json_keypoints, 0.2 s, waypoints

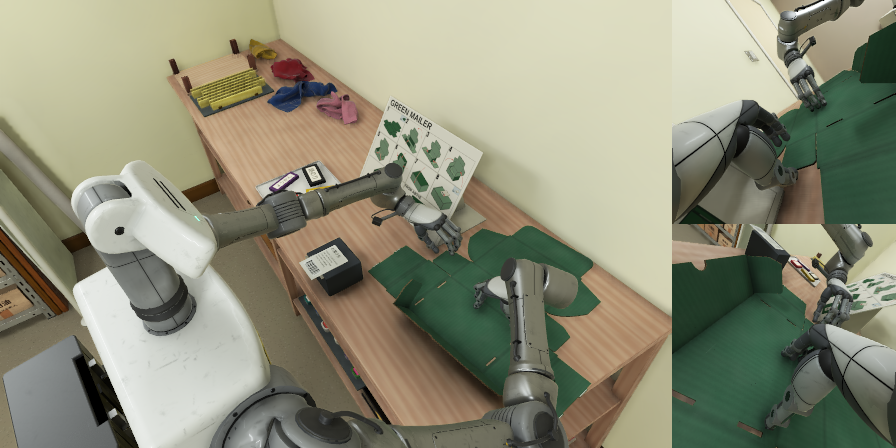R 681 -61 17, 2 1 -100, 4 100 1, 92, tips 10 -5 134, 24 103 137, 7 104 134, -11 108 131. L 746 171 30, 14 -48 -86, -23 83 -50, 44, tips 14 -21 134, 25 -81 135, 6 -81 135, -11 -82 131. Base. Camera 47 -455 1016, 37 64 -68, 79 -60 -13
{"right": {"points": [678.9, -62.1, 136.6, 678.6, -116.8, 16.1, 683.3, -5.2, 17.2], "thumb": [9.5, -4.6, 134.2], "index": [24.4, 102.7, 137.5], "middle": [7.0, 103.8, 134.0], "ring": [-11.3, 108.2, 131.3]}, "left": {"points": [729.3, 229.3, 134.1, 738.5, 197.7, 14.4, 753.2, 144.7, 46.5], "thumb": [13.8, -21.5, 134.2], "index": [25.1, -81.3, 135.4], "middle": [6.3, -81.2, 135.5], "ring": [-11.0, -82.1, 131.3]}, "base": [0.0, 0.0, 0.000]}

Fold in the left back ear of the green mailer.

{"right": {"points": [678.6, -62.3, 116.6, 676.7, -112.4, -2.6, 680.5, -15.9, -4.1], "thumb": [9.5, 2.4, 135.3], "index": [24.4, 103.7, 136.5], "middle": [6.0, 104.8, 136.0], "ring": [-11.4, 108.0, 131.3]}, "left": {"points": [730.6, 219.6, 129.2, 739.4, 189.0, 9.0, 754.5, 134.7, 41.5], "thumb": [13.4, -19.7, 134.4], "index": [24.6, -81.5, 135.9], "middle": [6.2, -81.2, 135.6], "ring": [-11.1, -81.7, 131.3]}, "base": [-0.2, 0.0, 0.000]}
